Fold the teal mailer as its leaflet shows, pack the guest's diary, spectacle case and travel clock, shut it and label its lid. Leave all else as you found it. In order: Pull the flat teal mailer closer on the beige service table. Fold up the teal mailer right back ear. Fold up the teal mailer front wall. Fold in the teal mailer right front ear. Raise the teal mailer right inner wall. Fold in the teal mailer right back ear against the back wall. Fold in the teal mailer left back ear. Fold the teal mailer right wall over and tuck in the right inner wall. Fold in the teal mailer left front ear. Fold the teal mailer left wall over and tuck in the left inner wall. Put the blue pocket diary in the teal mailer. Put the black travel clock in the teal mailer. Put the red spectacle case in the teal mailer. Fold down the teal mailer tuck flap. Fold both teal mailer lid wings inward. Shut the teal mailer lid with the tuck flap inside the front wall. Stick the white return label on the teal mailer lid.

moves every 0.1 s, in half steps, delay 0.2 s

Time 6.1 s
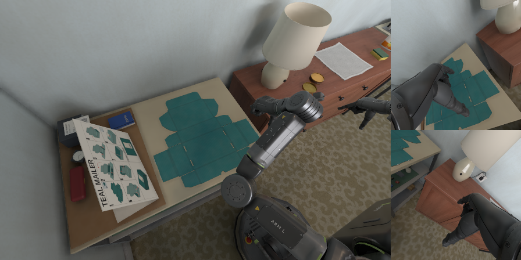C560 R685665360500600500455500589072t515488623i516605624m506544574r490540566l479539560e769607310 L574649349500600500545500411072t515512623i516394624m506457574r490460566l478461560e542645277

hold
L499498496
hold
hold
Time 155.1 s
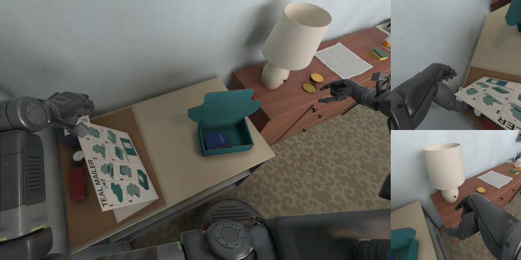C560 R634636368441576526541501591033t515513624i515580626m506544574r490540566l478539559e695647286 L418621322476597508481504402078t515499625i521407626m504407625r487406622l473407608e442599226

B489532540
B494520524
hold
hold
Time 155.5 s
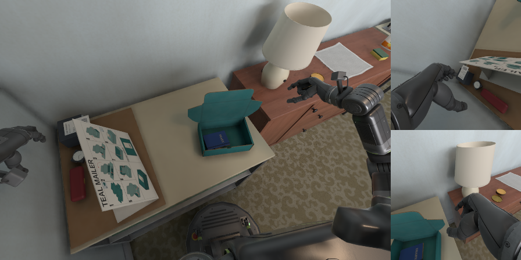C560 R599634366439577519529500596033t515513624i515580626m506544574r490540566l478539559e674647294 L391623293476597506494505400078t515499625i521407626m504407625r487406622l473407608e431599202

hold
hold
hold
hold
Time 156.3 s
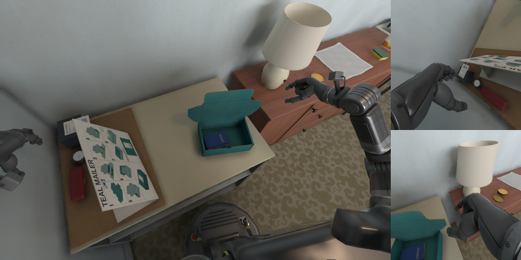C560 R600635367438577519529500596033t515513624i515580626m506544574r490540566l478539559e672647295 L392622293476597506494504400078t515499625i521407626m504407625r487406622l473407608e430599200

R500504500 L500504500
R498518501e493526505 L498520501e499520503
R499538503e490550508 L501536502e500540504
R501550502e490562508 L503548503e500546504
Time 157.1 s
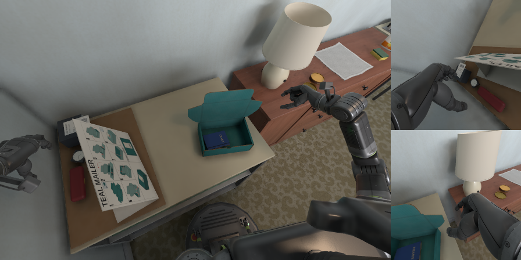C560 R601647367438577518529501596033t515513624i515580626m506544574r490540566l478539559e670660296 L393634294476597506494504400078t515499625i521407626m504407625r487406622l473407608e430608200

R502500499e495514509
hold
hold
hold
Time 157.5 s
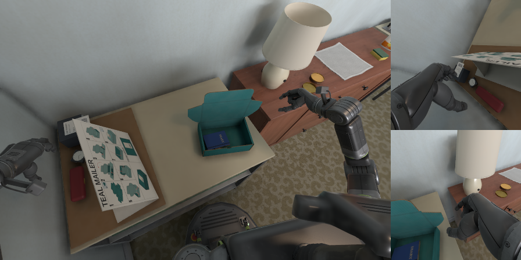C560 R600650367438576518529500596033t515513624i515580626m506544574r490540566l478539559e669667298 L393637294476597506494505400078t515499625i521407626m504407625r487406622l473407608e431614200

hold
L492500518504490488500i500499500r500501500l500499500
L484500535508480477500t500495500i500502500m500502500
L481508538512474476500t500500499i500500499m500501500
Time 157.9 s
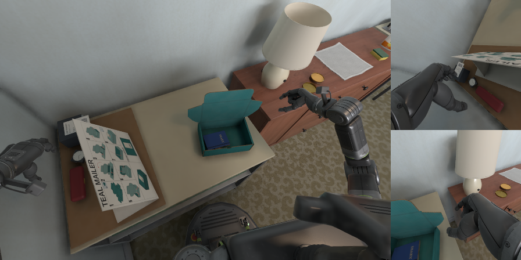C560 R601650367438576518529500596033t515513624i515580626m506544574r490540566l478539559e669667298 L393637294476597506495505400078t515499625i521407626m504407625r487406622l473407608e431613200

L482516531510472477500t500496500i500501500m500502500
L484522524509470479500t500502500m500499500
L484526524508468482500
L484532524506468483500m500499500
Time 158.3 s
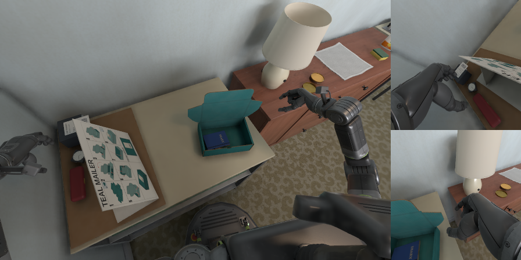C560 R600650367438577518529500596033t515513624i515580626m506544574r490540566l478539559e669667298 L389640301494599510516511402074t515497624i521407626m504408625r487407622l473406607e428619207

L482536525506468483500
L480540525507468484500
L478544526505468485500
L479548528505466485500
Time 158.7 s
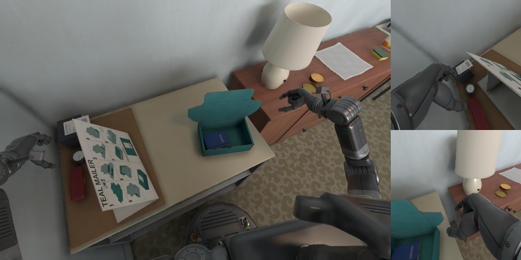C560 R600650367438577518529500596033t515513624i515580626m506544574r490540566l478539559e669667298 L385647307504599515541512410076t515499625i521407626m504407625r487407622l473406607e427621210

L481550527506466487500
L481554527506466487500
L481556527506466489500
L482562529506464489500
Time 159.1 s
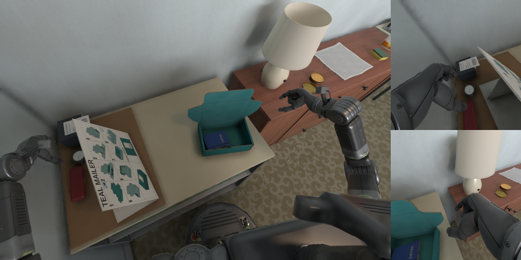C560 R600650367438577518529500596033t515513624i515580626m506544574r490540566l478539559e669667298 L380659313511597520564509423076t515499625i521407626m504407625r487407622l473406607e426626215

L482568529506464489500
L485572528506464489500
L487580527507464491500
L493586526505466491500
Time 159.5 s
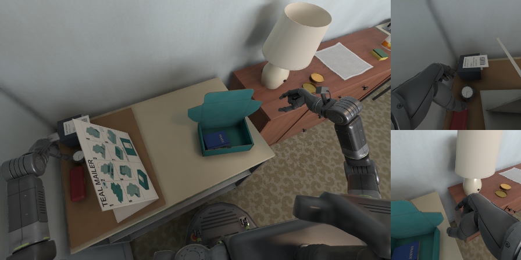C560 R600650367438577518529500596033t515513624i515580626m506544574r490540566l478539559e669667298 L376673320513595528582505443076t515499625i521407626m504407625r487407622l473406607e425633221

L497584525506468493500
L500554517503478497500
hold
L502496499
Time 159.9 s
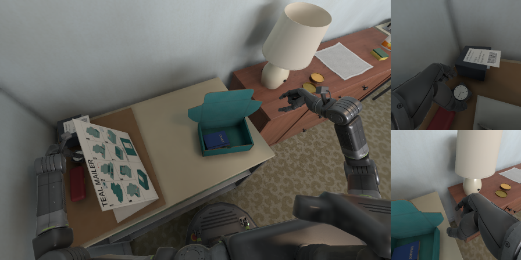C560 R600650367438577518529500596033t515513624i515580626m506544574r490540566l478539559e669667298 L374692325512593535594501465076t515499625i521407626m504407625r487407622l473406607e426642228

hold
hold
hold
L499496498
hold
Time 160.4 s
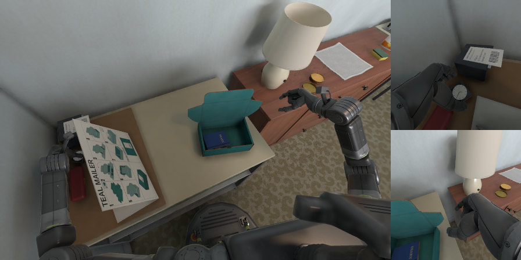C560 R600650367438577518529500596033t515513624i515580626m506544574r490540566l478539559e669667298 L374692326511593535594501467076t515499625i521407626m504407625r487407622l473406607e427644229

hold
hold
L503526501503490501500
L504554505503480501500
L506552504502486499500
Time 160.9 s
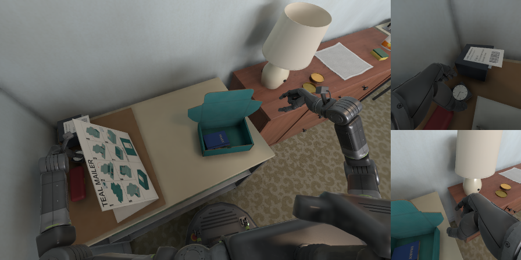C560 R600650367438577518529500596033t515513624i515580626m506544574r490540566l478539559e669667298 L374692325511593535594501467076t515499625i521407626m504407625r487407622l473406607e427644229

L503532501500494500500
L501514497
hold
L502496499
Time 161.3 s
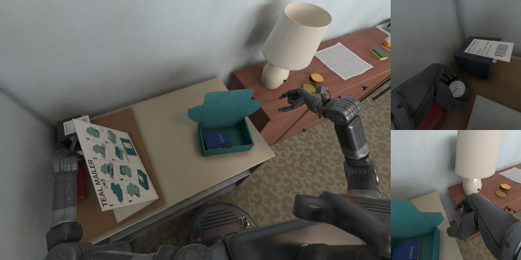C560 R600650367438577518529500596033t515513624i515580626m506544574r490540566l478539559e669667298 L374702326507593537597502476076t515499625i521407626m504407625r487407622l473406607e428648231

hold
Lt500498500m500503500r500502500
Lt500496500i500503500m500505500r500504500l500502501
Lr500504500
Lt500496500m500505500r500505500l500503501
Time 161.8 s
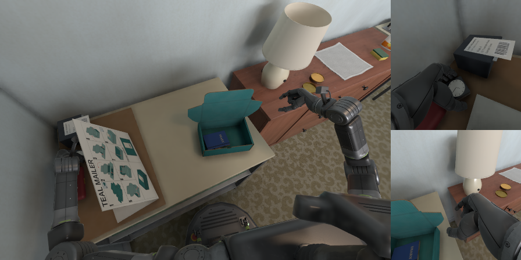C560 R600650367438577518529500596033t515513624i515580626m506544574r490540566l478539559e669667298 L374703326507593537597502476075t515498625i521407626m504409625r487408622l473406607e428648231

Lt500496500i500503500m500505500r500505500l500504501
Lm500505500r500505500l500504501
Lt500497500i500503500m500505500r500505500l500507501
Lt500496500i500503500m500505500r500505500
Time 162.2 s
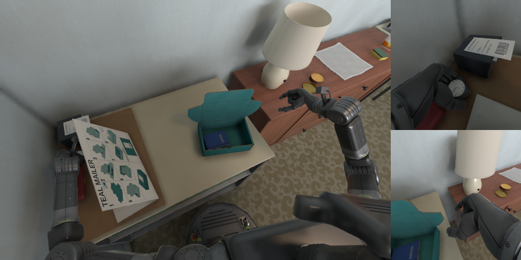C560 R600650367438577518529500596033t515513624i515580626m506544574r490540566l478539559e669667298 L374703326507593537597502476065t515493625i521411626m504415625r487414622l473410609e428648231

Lm500505500r500505500l499505500
Lt500496500i500503500m500505500r500505500l499503500
Lt500501500i500503500m500500499r500505500l500503500
Li500503500r500505500l500504500
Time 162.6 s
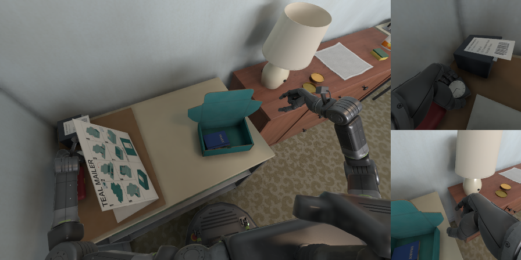C560 R600650367438577518529500596033t515513624i515580626m506544574r490540566l478539559e669667298 L374703326507593537597502476058t515490625i521415626m504420626r487419622l473417609e428648231

Li500504500r500505500l500504500
Li500504500r500505500l500504500
Li500504500m500500501r500501500l500504500
Li500500499m500499501l500500499
Lt500487499i500505499m500502500l500499500
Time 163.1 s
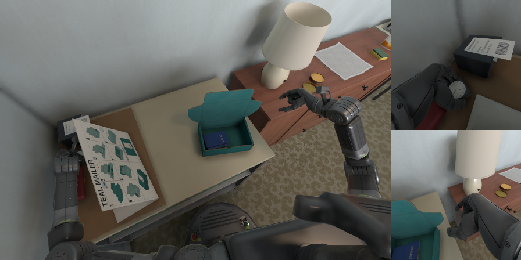C560 R600650367438577518529500596033t515513624i515580626m506544574r490540566l478539559e669667298 L374703326507593537597502476058t515492625i521419626m504420625r487425622l473423609e428648231

Lt501474497i500511499m500506499r500501499
Lt502466494i500516498m500509498r500503499
Lt502469494i500517497r501506499
Lt502468493i500521496m500511498l500503500
hold
Lm500510498
L502494499m500509498
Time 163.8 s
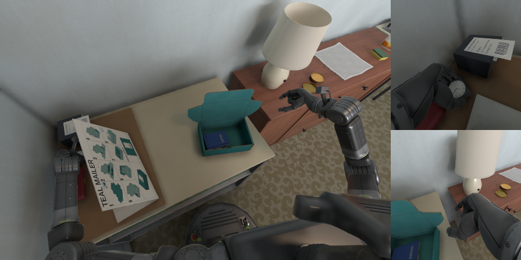C560 R600650367438577518529500596033t515513624i515580626m506544574r490540566l478539559e669667298 L374703326507593537597502476053t516488625i521420625m504422625r488424622l473424609e428648231

L502482499
L500466500
L497444497
L495426493500504500500
L502410495502516499500
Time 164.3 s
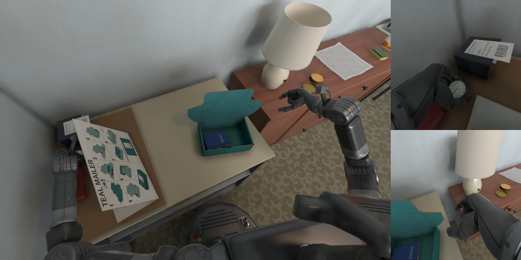C560 R600650367438577518529500596033t515513624i515580626m506544574r490540566l478539559e669667298 L374700326507593537597502476053t516488625i521420625m504422625r488424622l473425609e428647231

L513400499503530497500
L518396501502534495500
L523394504502532495500
L526394505503530497500
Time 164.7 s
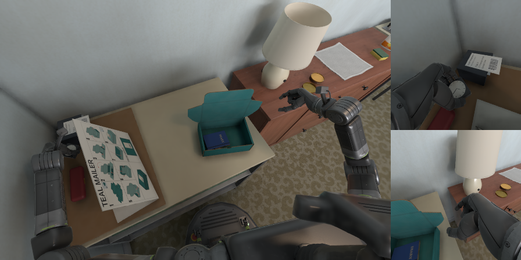C560 R600650367438577518529500596033t515513624i515580626m506544574r490540566l478539559e669667298 L374682326513592537594501465053t516488625i521420625m504422625r488424622l473425609e426641228

L528394506503528497500
L531392507505524496500e498482527
L533392508504522494500
L539398510502520495500
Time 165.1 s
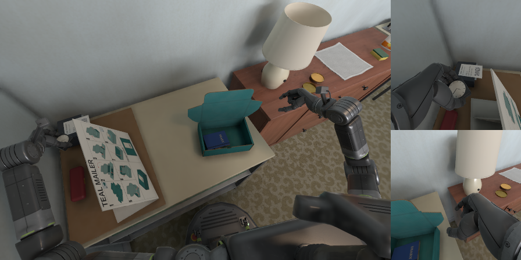C560 R600650367438577518529500596033t515513624i515580626m506544574r490540566l478539559e669667298 L379659327524591534583499445053t516488625i521420625m504422625r488424622l473425609e426637230

L542396513503520497500
L545398514505518496500
L549400515504518494500
L554406517504516494500
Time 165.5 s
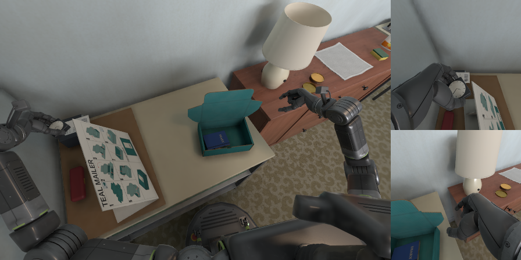C560 R600650367438577518529500596033t515513624i515580626m506544574r490540566l478539559e669667298 L387637329532589532573498432052t516488625i521420625m504422625r488424622l473425609e426633239

L558406520505516496500
L564410520505516496500
L569416522505514496500
L574422524505514496500
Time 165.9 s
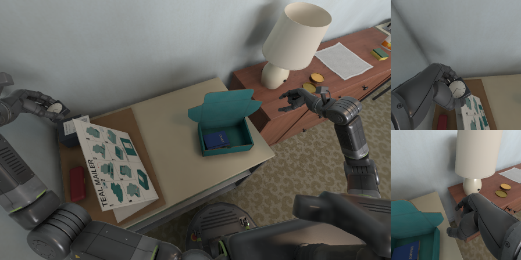C560 R600650367438577518529500596033t515513624i515580626m506544574r490540566l478539559e669667298 L399616333540587531564498423052t516488625i521420625m504422625r488424622l473425609e429626251

L579428524505514496500e518466534
L587434523505512496500e516470530
L591442524505512496500
L596448524505512496500
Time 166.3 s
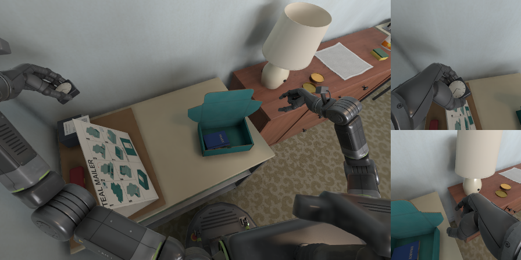C560 R600650367438577518529500596033t515513624i515580626m506544574r490540566l478539559e669667298 L415599338546584529555499417052t516488625i521420625m504422625r488424622l473425609e432618260

L598458523505512496500
L603466521505512496500
L605476520503510497500
L607484519503510497500
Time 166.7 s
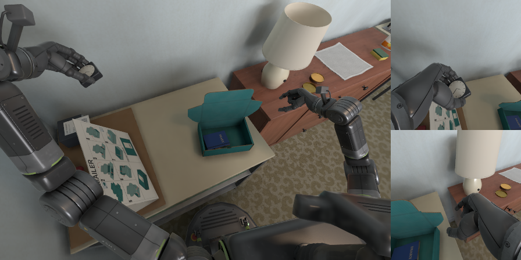C560 R601650367438577518529500596033t515513624i515580626m506544574r490540566l478539559e669667298 L435589343550582527548500412052t516488625i521420625m504422625r488424622l473425609e437614267

L607492515504508499500t500467493m501509498r500505499e513506523
L606500511504508499500e513510523
L609504508502508499500
L607510504502508499500
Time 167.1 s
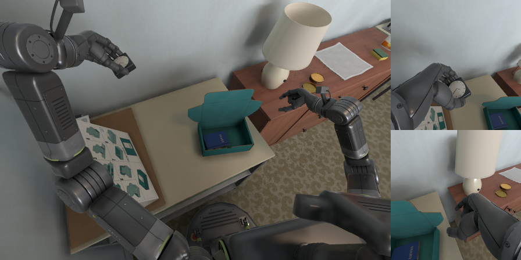C560 R601650368438577518529501596033t515513624i515580626m506544574r490540566l478539559e669667298 L458585348554580526542501409052t516488625i521420625m504422625r488424622l473425609e440615273

L607518502502508499500
L606524500502508499500
L602528497501508502500
L601534494501506502500
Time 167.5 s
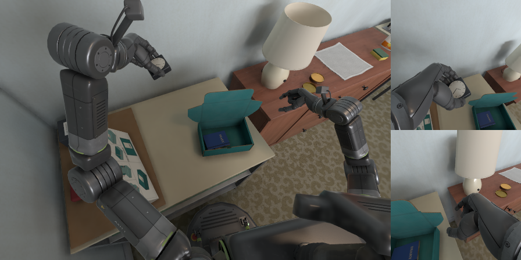C560 R601650367438576518529500596033t515513624i515580626m506544574r490540566l478539559e669667298 L482588349555580524536503407053t515488625i521420625m505422625r488424622l473425609e445618279

L598538493501506502500
L598544491500506504500
L594548488500506504500
L592554487500506504500e527520524
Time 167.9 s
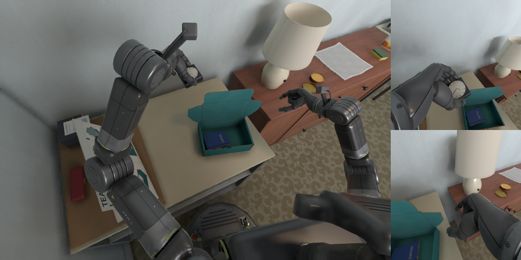C560 R601650367438576518529501596033t515513624i515580626m506544574r490540566l478539559e669667298 L505596349555581522532504405053t515488625i521420625m505422625r488424622l473425609e450623286

L587558486500506504500e526520522
L584564488498506505500t502467493i499519497
L582570489498506505500
L575572489499504507500
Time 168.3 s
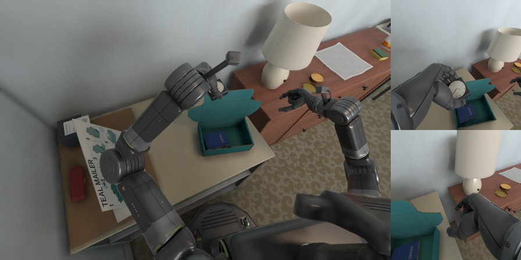C560 R601650367438576518529501596033t515513624i515580626m506544574r490540566l478539559e669667298 L525608346553583519528505404053t515488625i521420625m505422625r488424622l473425609e456627291

L572578491499504507500
L564582494499506507500
L559586498499506507500
L555588502497504508500
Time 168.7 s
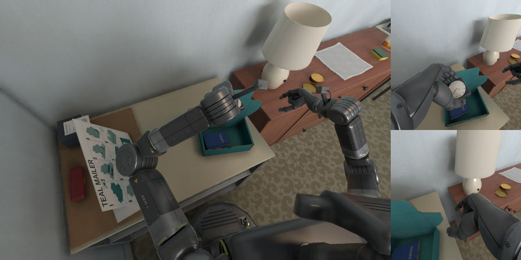C560 R601650367438576518529501596033t515513624i515580626m506544574r490540566l478539559e669667298 L542625345549586516524505403053t515488625i521420625m505422625r488424622l473425609e464634296

L549590504497504508500e529538508
L544596508497504508500e525540503
L539598512499504507500e524544501
L535598516499502507500e523544499
